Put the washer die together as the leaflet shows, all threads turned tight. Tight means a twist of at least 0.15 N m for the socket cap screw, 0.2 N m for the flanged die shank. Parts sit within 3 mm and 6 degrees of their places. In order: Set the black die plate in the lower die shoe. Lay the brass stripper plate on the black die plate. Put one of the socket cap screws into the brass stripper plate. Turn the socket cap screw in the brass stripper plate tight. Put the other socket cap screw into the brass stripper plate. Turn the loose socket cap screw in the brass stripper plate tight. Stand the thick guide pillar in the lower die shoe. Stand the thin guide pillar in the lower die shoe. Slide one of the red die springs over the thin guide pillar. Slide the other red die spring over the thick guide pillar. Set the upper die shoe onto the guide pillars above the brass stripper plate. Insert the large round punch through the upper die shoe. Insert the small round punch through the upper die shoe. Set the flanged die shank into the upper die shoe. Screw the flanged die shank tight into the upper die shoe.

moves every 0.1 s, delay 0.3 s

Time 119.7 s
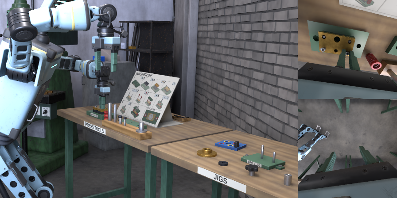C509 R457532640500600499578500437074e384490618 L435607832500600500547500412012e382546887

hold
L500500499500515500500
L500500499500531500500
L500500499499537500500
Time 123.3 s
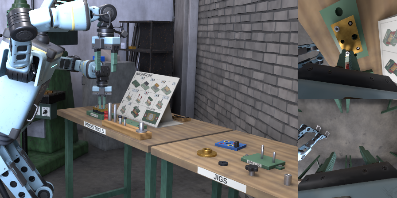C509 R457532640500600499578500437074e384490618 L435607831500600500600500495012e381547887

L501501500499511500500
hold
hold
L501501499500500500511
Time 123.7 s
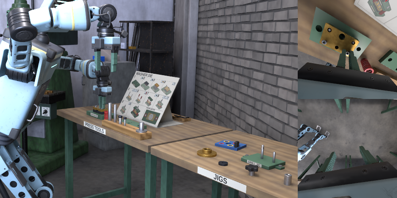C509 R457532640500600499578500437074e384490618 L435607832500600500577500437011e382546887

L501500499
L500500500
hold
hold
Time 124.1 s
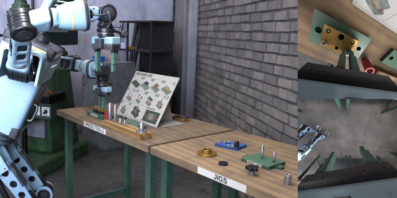C509 R457532640500600499578500437074e384490618 L435607832500600500576500435016e382546887

hold
L500497499
L502487495
L504477488500500500513
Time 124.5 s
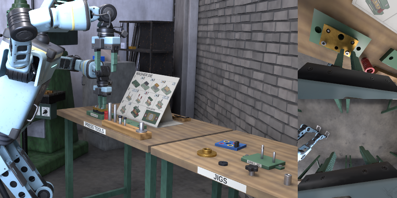C509 R457532640500600499578500437074e384490618 L435607832500600500576500435021e382546887

L508474474500499500500
L512476460500498500500e540495482
L516477451500498500500
L517478447500498500500
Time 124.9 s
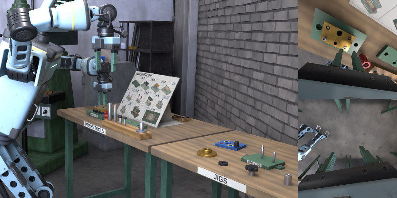C509 R457532640500600499578500437074e384490618 L436600828500600500576500435034e384545887

L517478445500498500500
L517478446500497500500
L516480449
L514485452500498500500
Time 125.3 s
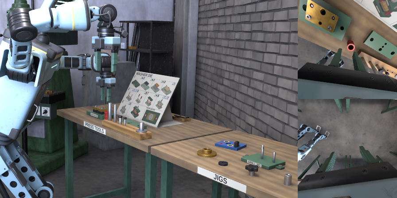C509 R457532640500600499578500437074e384490618 L443590806500600500578500438034e403544876

L510498466
L506509481
L503509493
hold
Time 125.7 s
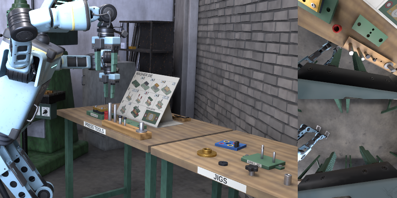C509 R457532640500600499578500437074e384490618 L449582785499600500580501440034e422541858

hold
hold
hold
L500512500
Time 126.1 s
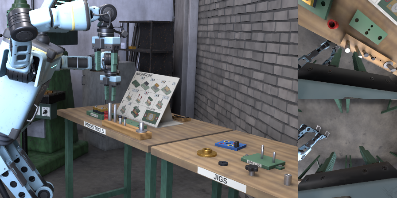C509 R457532640500600499578500437074e384490618 L450585782499600500580501440034e425543853

L500523500e498508502
L500527500500500499500
L501522500
L500514500
L500504500500500500465
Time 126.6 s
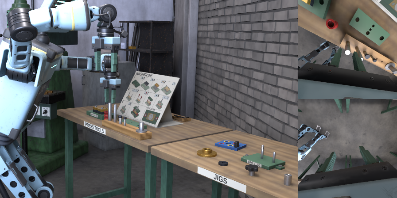C509 R457532640500600499578500437074e384490618 L450590781499600500580501440034e424545854

hold
hold
hold
L500497500
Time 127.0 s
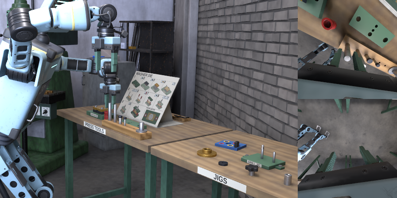C509 R457532640500600499578500437074e384490618 L450596781500600500580500440032e424548854

L500485500
L499470501500499500500
L496460510500495500500
L491460523500490500500
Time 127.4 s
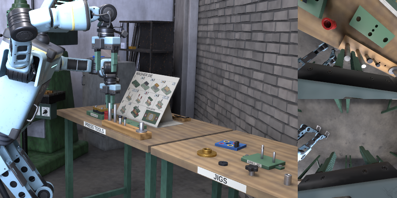C509 R457532640500600499578500437074e384490618 L450596782500600500580500440019e424547854

L486471539500484500500
L481485550500479500500
L478493557500476500500
L477496558500476500500e449495543
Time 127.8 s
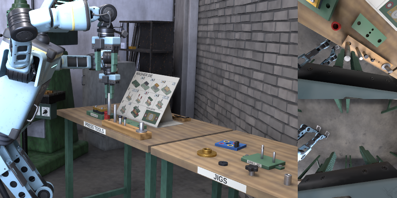C509 R457532640500600499578500437074e384490618 L448581786500600500585500447019e422540858

L477496559500475500500e443494540
L477496559500475500500e440497535
L477496560500475501500e438498529
L477496559501475501500e436496524
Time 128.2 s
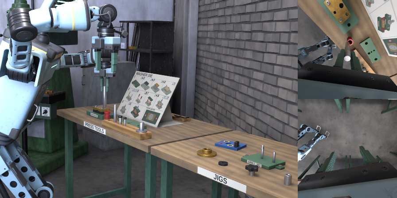C509 R457532640500600499578500437074e384490618 L439577810500600500598499478019e403538876

L478497557501476500500
L479502552500478500500
L483515542500482500500
L488528530501487500500
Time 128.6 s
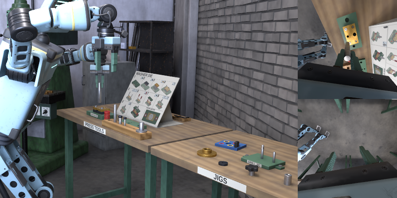C509 R457532640500600499578500437074e384490618 L429575836500600499599500516019e376537890

L494533516501493501500
L498530505
L500518500500500500500
hold
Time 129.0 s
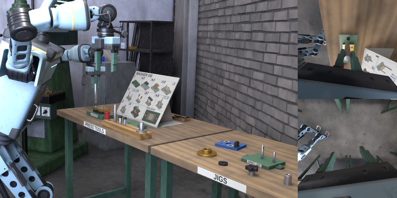C509 R457532640500600499578500437074e384490618 L422582855501600500591500542019e355536893

hold
hold
hold
hold
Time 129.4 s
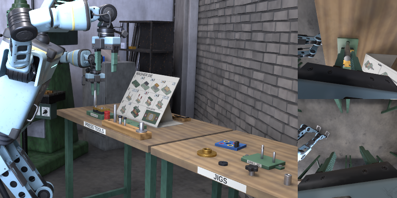C509 R457532640500600499578500437074e384490618 L421591856500600500590500544019e353537893

hold
L501500500
L502502501
L501504501
L500505500
L500505500
L500505500
L500505500
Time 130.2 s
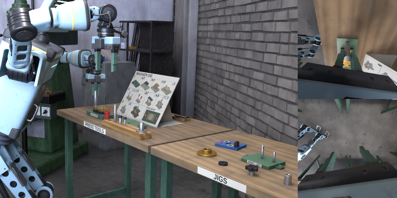C509 R457532640500600499578500437074e384490618 L422592856500600500590500544019e354537893

L500504500
L500504500
L500505500
L500505500
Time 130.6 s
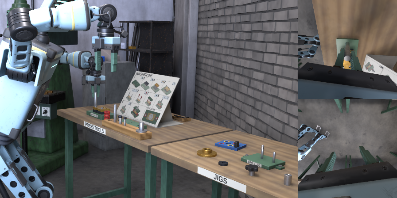C509 R457532640500600499578500437074e384490618 L422594856500600500590500544019e354537893

L500505500
L500503500
L500501500
hold
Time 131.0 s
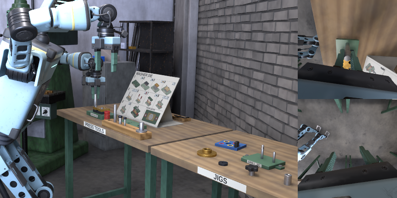C509 R457532640500600499578500437074e384490618 L422597856500600500590500544019e354537893

hold
L500499500
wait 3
L500500500500500500510
L500501500
hold
